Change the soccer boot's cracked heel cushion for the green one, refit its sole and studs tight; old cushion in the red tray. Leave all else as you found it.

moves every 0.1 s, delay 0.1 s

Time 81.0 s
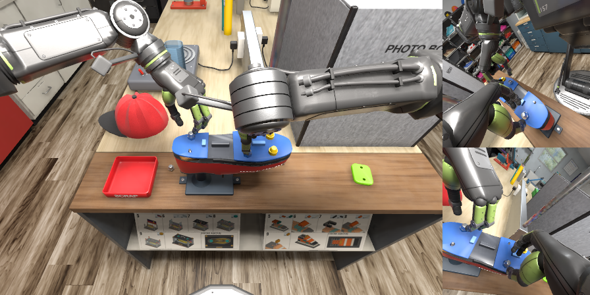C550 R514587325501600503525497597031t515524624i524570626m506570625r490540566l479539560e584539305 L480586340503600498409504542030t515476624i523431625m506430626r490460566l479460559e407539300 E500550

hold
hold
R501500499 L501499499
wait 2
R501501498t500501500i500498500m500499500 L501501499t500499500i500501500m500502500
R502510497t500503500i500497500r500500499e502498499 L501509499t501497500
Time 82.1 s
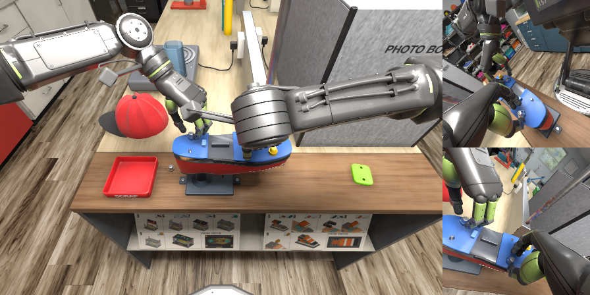C550 R515593324501600503525497597024t515528624i524566625m506568625r490540564l479539559e585540305 L481592340503600498409504542023t515472624i523433625m506433625r490459565l478461558e407542301 E500550

R501502499t500498501i500502501m500499501r500500501 L500502499501500500500t500502500i501500500m500499500
Rt499497501 Lt500503501i500499500m500499501r500500501
Rm500501501 Ll500500501
hold
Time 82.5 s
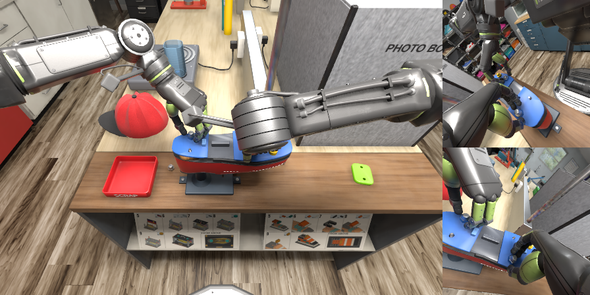C550 R516595324501600503525496597023t515528624i524566626m506566625r490540565l479539559e585540305 L481594340503600499409504542023t515472624i524433625m506434625r490460566l479461559e407543301 E500550

Rm500501500
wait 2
Rt500506499i500494499m500496500 L501499499500499500500t500494500i500504500m500506500
R500499499500499500500
Rt500506500i500494500m500495500 L500499499500499500500t500494500i500504500m500506500
R500499499500498500500i500501500m500495500 L500499499500498500500t500495500i500504501m500506500
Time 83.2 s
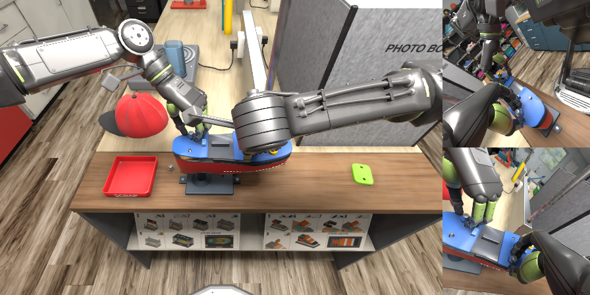C550 R515595325501600503524497597017t515531624i524563625m506563625r490540566l479539560e585540305 L481594340503600499409504541017t515469625i523436625m506438626r490460566l479461560e407543301 E500550

R500498499500497500500t500498500m500495500 L500499498500497500500t500500499i500504500m500501499
R500498499500496500500m500495500 L500499498500496500500t500500499i500506500
R500499499501493500500t501508498i499495499m500498499l500500499 L500499499500493500500i500507499
R500499498501488501500t501514496i499492498m500496497r500500497l500500497 L499499499500487500500t500493499i500502499m500504499
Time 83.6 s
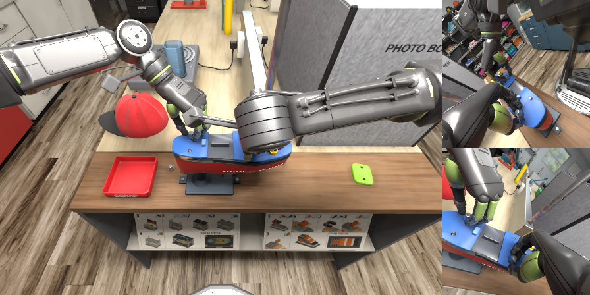C550 R515595325501600503520497598016t515530624i524564625m506559626r490540566l479539560e586540304 L481594340503600499407504537015t515469624i524440626m506439626r490460566l479461560e405543300 E500550

R500499498500473501500t501512498i499494499m500497498l501500497 L499499498501473501500t501487497i499504498m499507498r500500497l500500498e481491487
R500499500499459500500t501511497i499493499m500495498r500500497 L499499498501459501500t502485496i498505498m499508498l501500497
R501499500500457500500t501513496i499492498m500494497r500500497l501501498 L500499498500457500500t503485495i498508497m499509496r500500497e480477481
R500499500501463500500t501514495i499491497l500500498 L500500498500464499500t503483495i498509497m500509496r500500497l501499497
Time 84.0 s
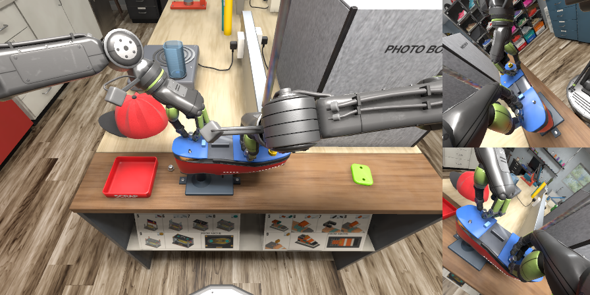C550 R515596325500600503482497598012t515533624i524562626m506558625r490540563l479539557e597541299 L480594340503600501400503499011t514467624i524440626m506440626r490460564l479461558e398540295 E500550

R500499500501468500500r500500497l500500498e522498482 L500500499500469500500t503481493i498510496m500510495r500500497e499468490
R499499499500470501500t501514496i498490497r500500497l500500498 L500500499499470500500t503480493r500500497l500500498
R499499499500472501500t502513496i498491497m499496498l500501498 L499500498499471500500t503479492i498511496m500511495r500500497l500500498
R499500499500473500500t502514495r500501498l500501498e507499493 L499500498500472500500t503483494i498509497m500509496l500500498e511475497
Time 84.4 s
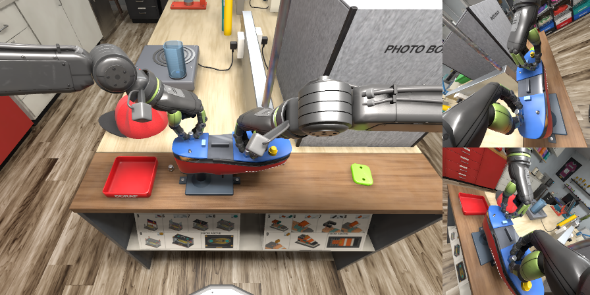C550 R516595325498600503437497577010t514535624i524562625m506557624r491540559l479540554e608542291 L480594340503600502413503452010t515466624i524441625m506441625r490460560l479460555e396526290 E500550

R499500499500473500500t503516495i498489497m500495498l500501498 L500501498500473501500t503481493i498510496m500510495r500499497l500499498e505492501
R499499499500473500500t502513496i498490497m500497499r499501498 L500501498499474500500t503480493i498511496m499511495l500499498e502509506
R499499499500473500500l500501499 L500501498499472500500e502518510
R499500498500468500500r499501499e496519506 L500500499500468501500r499499499l500499499e505523514
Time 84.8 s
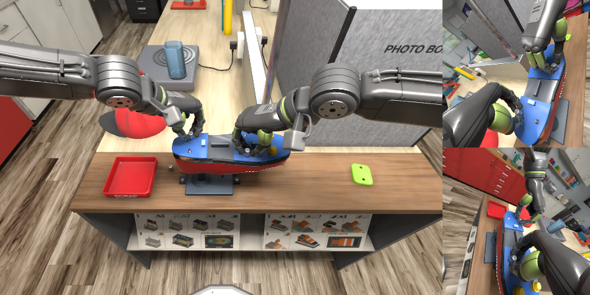C550 R515595326497600501412496546010t515535624i524562626m506557624r490541557l479541552e610542289 L480594340502600503438504421010t515466624i524441625m506440625r490459557l479459552e398521289 E500550

R499500498500464500500r500502499e491533512 L500500499500463501500
R499500498500460500500t502516494i499488496m500496498e482540516 L500500499500460500500
R499500498500452499500t503518493i498487495m500495498e471534522 L501500500500452501500r500498499
R499500497500448499500t503519493 L501500500500448501500e548499525
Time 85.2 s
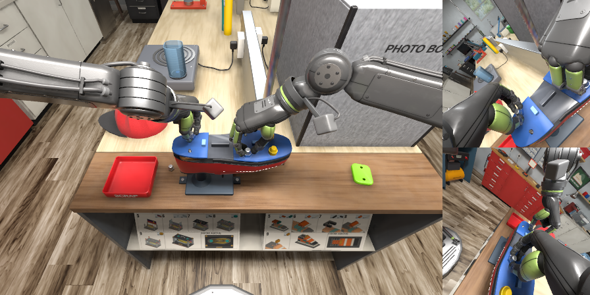C550 R515595326496600500400496497010t514535624i524562626m505557624r490543556l478542551e606553293 L481594340501600504485504401010t515466624i524441625m506441625r490458556l478458551e405525296 E500550

R499500497500465500500 L500500500500465501500
hold
hold
R500500497500499499500
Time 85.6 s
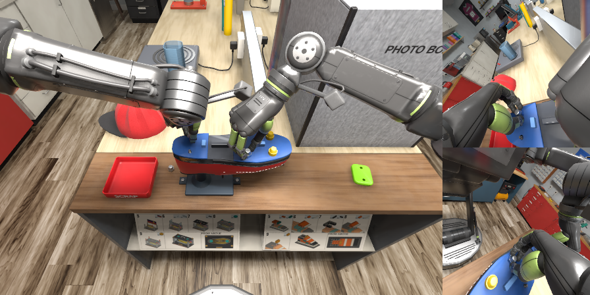C550 R515595326496600498414495450009t513535624i523561625m505556624r490543556l478542551e596558299 L481594340499600504534504406010t514467624i524442625m505442625r490457556l478458551e417525302 E500550

hold
hold
R501501497500501499500t504514495i499490497m500496498 L500500499t503484495i498507498m500507497
R500501497500503499500t501505499i500497499m500499500 L500500499500501500500t501494498i499502499m500503499
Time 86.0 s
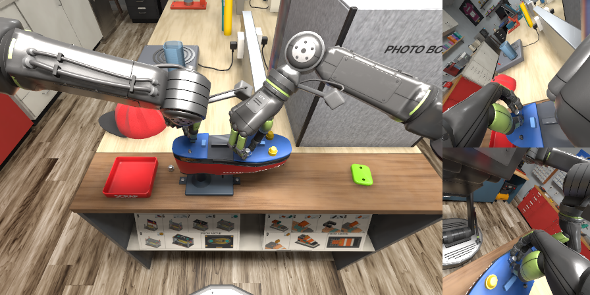C550 R515595326496600498414495449009t513535624i523561625m505556624r490543556l478542551e596558299 L481594340499600504534504406010t514467624i524442625m505442625r490457556l478458551e418525302 E500550

R500499497500507499500t500499500i500501500m500501500 L500499499500506500500t500501500i500499500m500499500
R501498498500514499500t500497500i499503500m500504500 L500498499499514500500t500503500i500497500m500497500
R501497498500530499500t501496500i499505500m500505500 L500497498499530500500t500504500i500495500m500495500
R502497498500545499500t502495500i500506500m500508500r500498504l500499501e530486479 L499496498500544499500t500505500i500494500m500493500r500502504l501502502e459506480
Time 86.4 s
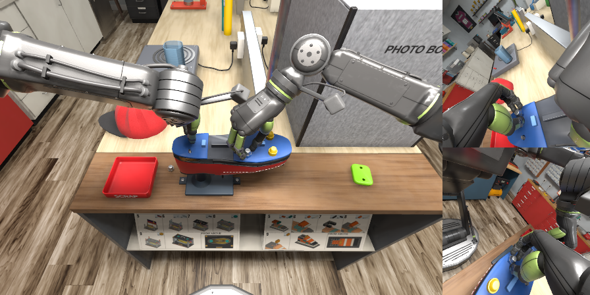C550 R515595325496600498407496464014t512532624i523564625m505559624r490543556l478542551e598558298 L481594340499600503519503402015t515470625i524439625m505439625r490457556l478458551e415525301 E500550

R501497498501547500500t502495500m501507501r500499504l501498505 L498497498500547499500t500503500m501495500l500501503e459507478
R500497497501543500500t502497500i501500500m501504501r500498507l500499504 L498497498500544499500r500502507l501502506e469504480
R500498498500540500500l500499503 L498499499500541499500r500500504
R500499499500538501500r500500503l500500502e505488495 L499499500500537499500r500500502l500500503e488505491
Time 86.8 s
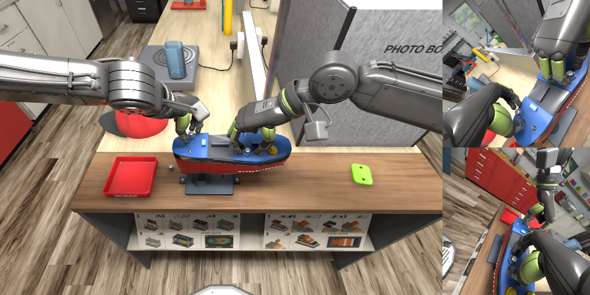C550 R515594325497600501405497530025t515527624i524568625m506566625r490541562l478540555e609552290 L481593340501600503453503412024t514473624i524434625m506433625r490459562l479460556e400527293 E500550

R500499499500535501500r500500502 L499500501500534499500r500500502l500500502
R500500499500533500500r500500502l500500502e494492505 L499499501500533499500r500500502l500500502
R500501499500533500500 L500499500501533499500t501499500r500500502e493529503
R499500498500535500500r500500502l500500502 L500499499501535499500r500500502e496545508
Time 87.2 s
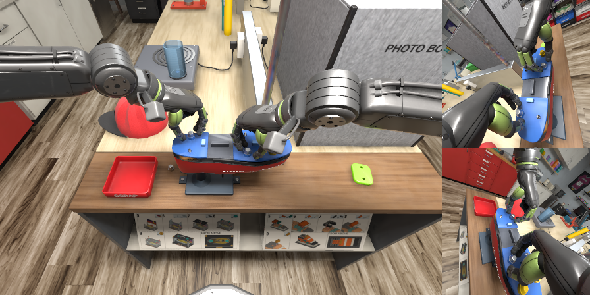C550 R516594325498600503432497573024t515527624i524566625m506566625r490540565l478540557e609547290 L480593340503600502416503446025t514473624i524434625m506433625r490459564l478461559e394530290 E500550

R499500498500537500500 L499500499500537499500e503548511
R499501499500539500500l501500501 L499501500500539500500r500501501e514544516
R499501499500546500500 L500501500501546500500
R499500498500551500500e448494529 L500500499501551500500
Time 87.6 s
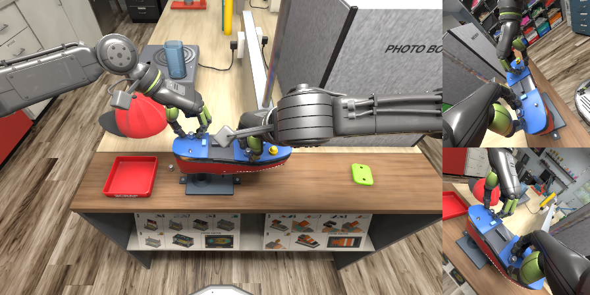C550 R516595325499600504482496598024t515527624i524566625m506566625r490541566l478540559e600545297 L480593340503600500400503499024t515473624i524434625m506433625r490460566l478461559e396549294 E500550

R500499498500536500500e461489518 L501499499500537499500
R501500498500516499500m500501500 L501499499500516500500
Re495495502 L501499498
hold
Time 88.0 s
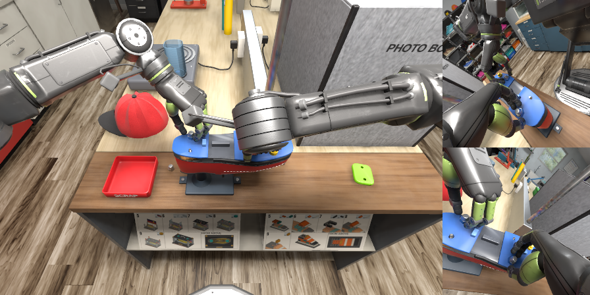C551 R516595324501600504525496597024t515527624i524566625m506566625r490541566l479540559e585542305 L481593340504600498409504541024t515473624i524434625m506433625r490460566l478461559e407553301 E500550

hold
L500500499500500500500
Rt500503500i500496500m500495500 Lt500495500i500504500m500504500
Rt500504500i500495500 L500499499m500505500
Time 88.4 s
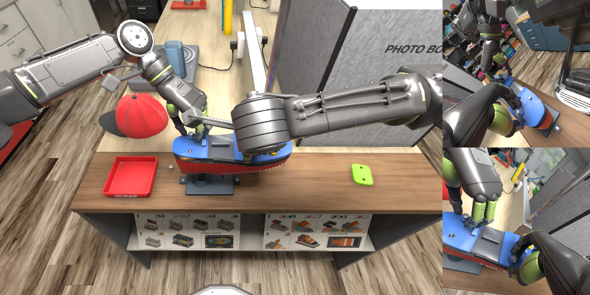C550 R515595325501600504525496597024t515527624i524566625m506566625r490541566l479540559e585542305 L481594340504600498409504541024t515472624i524434625m506433625r490460566l478461559e407553301 E500550

R500498499500499500500i500495500m500495500 L500499499500499500500t500495500i500505500
Rt500503500i500495500m500495500 L500499498500498500500t500495500i500505500m500505500
R500499499500498501500t500503500i499500500m500495500 L500499498t499500500i500505500m500505500
R500499499500497501500m500499500 L500499499500498500500t500499500i500501500m500501500
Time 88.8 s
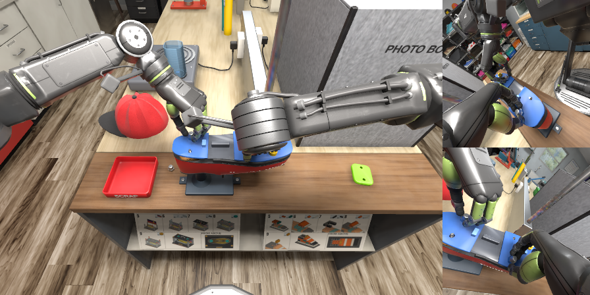C550 R515595325501600503524496597016t515531624i524562626m506561625r490541566l479540559e585542305 L480594340504600498408504540014t515468625i524439626m506438625r490460566l478461559e406553301 E500550

R500499498500496500500t500504499i499496499m500498499r500500499 L500499499500496500500t501492498i499502499m500502499r500500499
R499499498500494500500t501509497i499492498m500495497r500500497l500500498 L499500499501493500500t502485495i499505498m500504497r500500497l500500498
R499499499500489500500t501510497i499491498m499494497 L499500499500488500500t502481493i498508497m499507496l501500497
R500499499500473500500t501510497m499494497r500500497l501500497 L500500498500474501500t502485495i499507498m499507497r500500497
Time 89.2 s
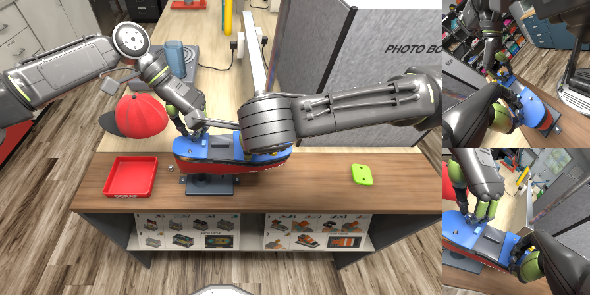C550 R515595325500600503516497599013t515533624i523561626m507559625r490541565l479540558e587542304 L480594340504600499405504532011t515466624i524440625m507439625r490460564l478461558e404553300 E500550

R500499499500457500500t501512496i499492497m499494497r500500497e543501476 L500500498500458501500t501489497i499506498m500505498r500500497l501499498e473489482
R501499499500454500500t501513496i499492497r500500497l501501498 L500500498500454500500t501488496i499507498m500506498r500500497l501499498
R501499499500459500500i499491497m500494498r500500497l500500498 L500500499500458500500t502486495i498508497r500500497l500500498e482482485
R500499500500462501500t501513496i499490497r500500497l500500498e524500480 L500500499500462500500t502484495m500508497r500500497l500500498
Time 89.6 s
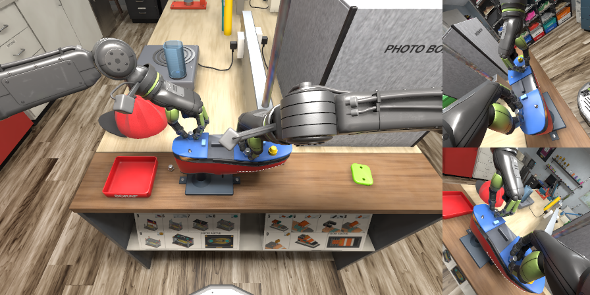C550 R515595325499600503459497591011t515534623i524561626m505558625r490540561l479540555e601543296 L480594340503600501403503476011t515466624i524440625m506439625r490460561l479460555e394549293 E500550

R500500500500463501500m500493497l500500498 L500500499500463500500l500500498
R500500499500463501500r500501497l500501498 L500501499500463500500r500499498l500499498e502482499
R500500500500464500500 L500501499500464501500r500499498l500499498
R499500500500464500500 L500501500500464501500
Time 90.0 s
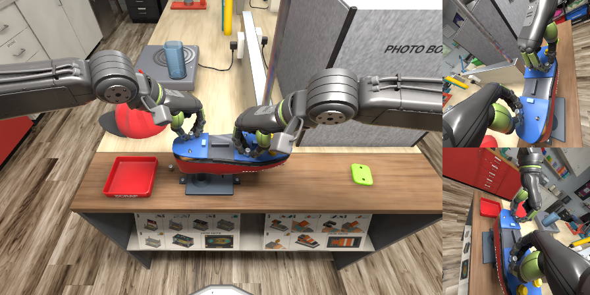C550 R515595326497600502417497556011t515534623i525561626m506558625r490541558l479541552e610543289 L480594340503600503430504429011t515466624i524441625m507440625r490460558l479459552e392541290 E500550

R499500500500463500500t502514496i497489497r499501499l500501499e495515506 L501501500500462501500
R499500499500462500500t502513496m500496499 L500501500500461501500t503484494m499507497r499499499l500499499
R499500499500460500500t502515495i498489496l500501499e482540515 L500501500500460501500e530494520
R499501499500452500500r500501499 L500501501499453501500
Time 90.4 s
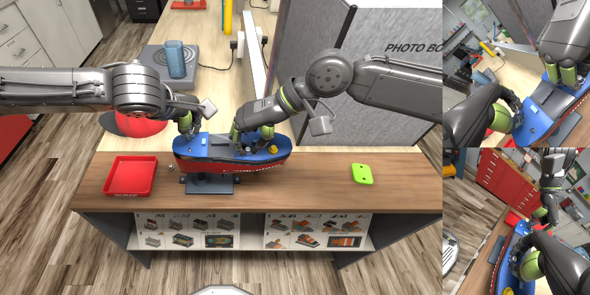C550 R515594326497600500400497505010t515534624i524561626m505556624r490542557l478542551e608547292 L481593340501600504478504402010t515466624i524441625m506440625r490459556l478458551e398538295 E500550

R499501499500448500500i498488496m501495498 L500501501499448501500r500498499e550496526
R499500498500465500500r500501499e472508518 L500501500500465502500
R500500498500487499500 L500500500500487502500
L499500499500497501500
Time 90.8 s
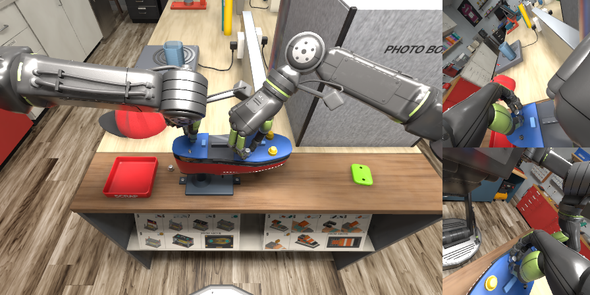C550 R514595326496600498414495450010t515533624i524560626m506556624r490543556l478542551e596559299 L481594340499600504534504406011t515467624i524442625m506441624r490457556l478458551e414536304 E500550

hold
hold
Rt501512497i498491497m500497499 Lt502487496i499504498m500504498
R501501498500502499500t500504499i499497499m500499499 L499500500499502500500t500495499i500501500m500501500
